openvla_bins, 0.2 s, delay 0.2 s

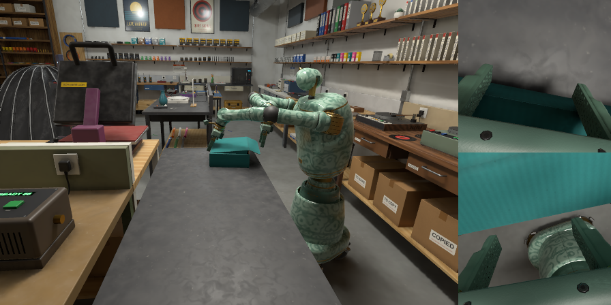R 193 -57 1563, -17 93 33, 2 -33 94, 80. L -117 -35 1586, -43 85 30, 3 -32 95, 91. Base. Camera 1349, 2 -95 -32

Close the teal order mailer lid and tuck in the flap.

129 138 131 129 129 124 186 128 128 128 128 128 128 211 128 128 128
